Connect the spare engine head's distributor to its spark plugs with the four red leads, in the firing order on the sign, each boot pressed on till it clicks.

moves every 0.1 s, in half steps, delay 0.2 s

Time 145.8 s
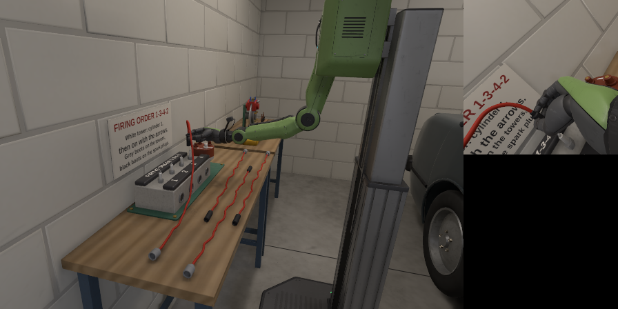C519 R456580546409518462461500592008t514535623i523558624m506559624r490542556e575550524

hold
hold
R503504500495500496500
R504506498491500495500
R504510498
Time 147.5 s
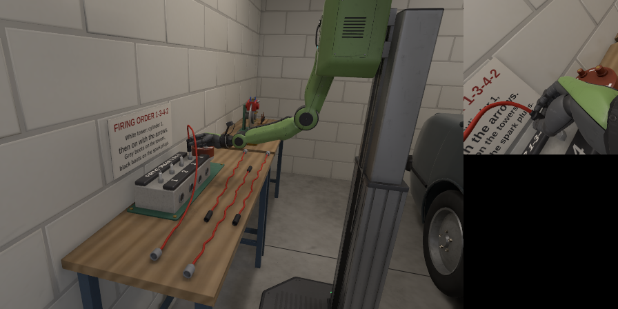C519 R456585546410519462462504592012t514533624i524560625m506560625r490542556e574550525

R501520498
R500520500
R498518499
R498522499
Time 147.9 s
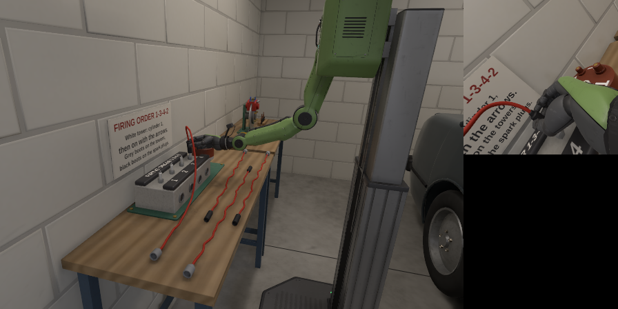C519 R456588546409518462462504592012t515533624i524560625m506560625r490542556e572549525

R500524497
R500524497t499528489i497485495r500501500
hold
hold
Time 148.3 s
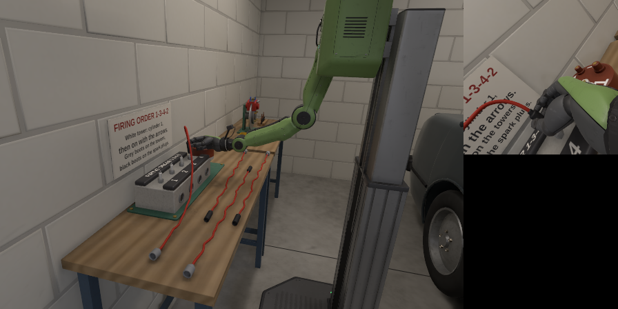C519 R456589546409517462462503592012t519533624i524561625m506559625r490542556e571549526

Rt496528488m499488495
hold
hold
hold
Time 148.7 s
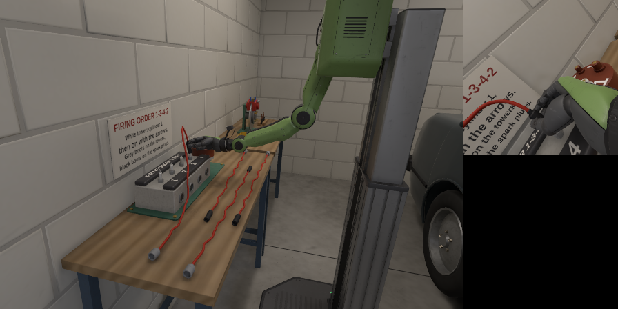C519 R456589546409516462462503592012t519533624i524561626m506560625r490543556e571549526

Rt495527488
Rt495525490i498487495m500489495
R501514498t497511496i499494498m500495498
R501508498t501500500i500501500m499500500
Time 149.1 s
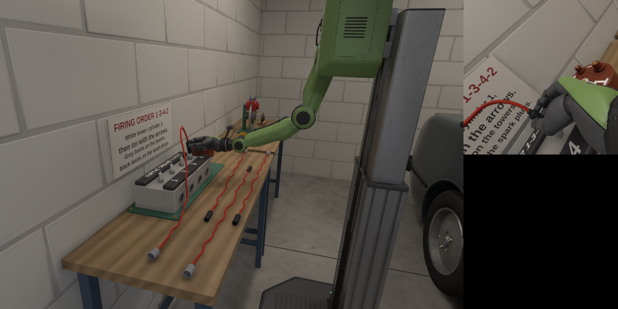C519 R456589546409516462462503592012t518533624i524561626m506560625r490543556e571549526

R500504497t500498500i500502500m499502500
Rt500498500i500503500m500503500
R500496497504500501500t499498500i500504500m500503500
R501488498508500503500
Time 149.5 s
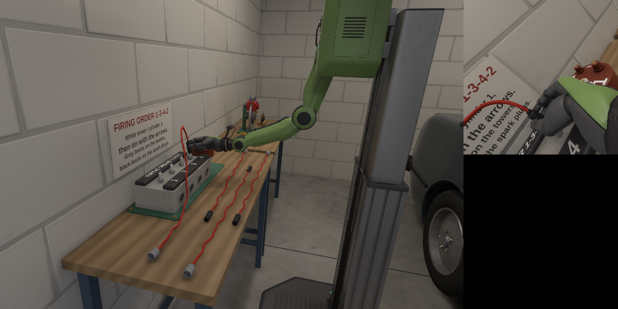C519 R456589546409518462462504592016t519530625i524562626m506561625r490543556e572549525

R503486500508500503500t500499500m500501500
hold
hold
hold
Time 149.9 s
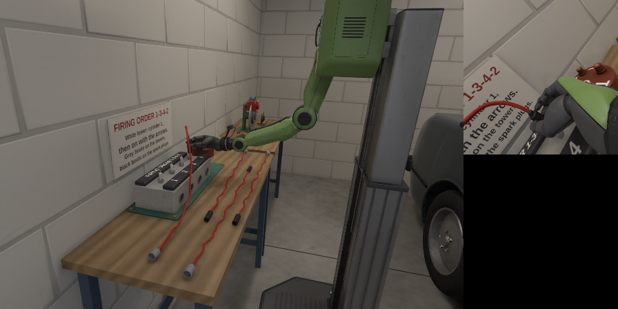C519 R457587546409518462461500592022t518528625i524566626m506564625r490543556e573550525

hold
Rt497506500i500494500m500496501r500497510
hold
Rt497501500i500493500m500495500
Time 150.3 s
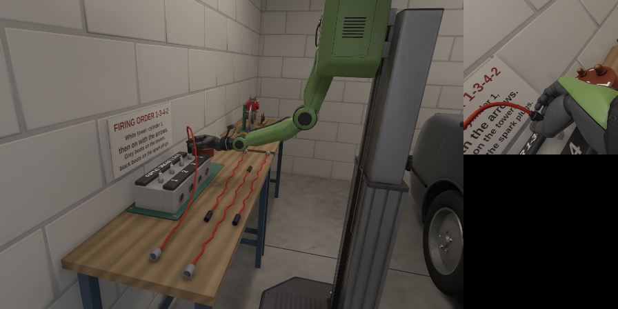C519 R457587546409518462461500592022t518528625i524566626m506564625r490543556e573550525

Ri500495499m500499499
Rt500514496i499494498m500494497r500500499
Rt502527491i498491497m500490496r500500497
Rt503534486i497489495m499487494
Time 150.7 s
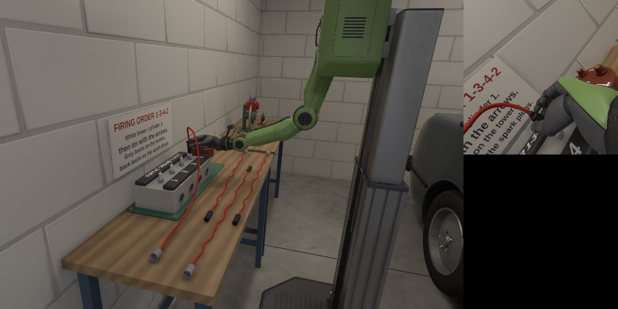C519 R457587546409518462461500592017t516528625i524560626m506561626r490540566e573550525

Rt503531487i497487495r500500497
Ri497485494m499486493r500500497
Rt503529488
Rr500500497
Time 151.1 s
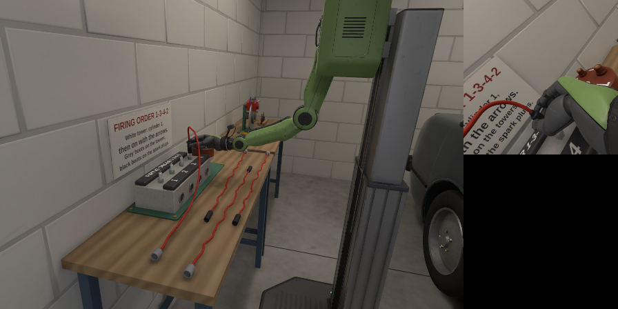C519 R457587546409518462461500592013t516533624i524560626m506560625r490540563e573550525

hold
Rm499486494r500501497
hold
hold
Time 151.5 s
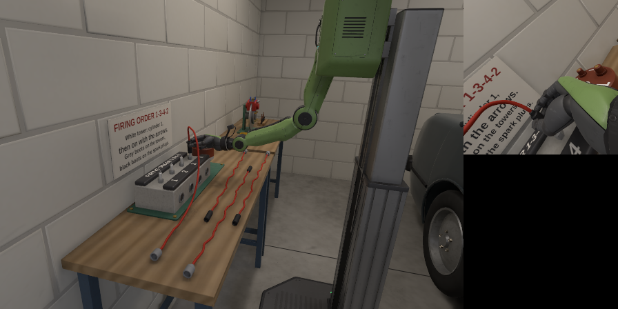C519 R457587546409518462461500592013t516532624i524560626m507560625r490540559e573550525

R498506499r500501499
R500510497500500500500
R500516497
R500518497t502529488r500501499
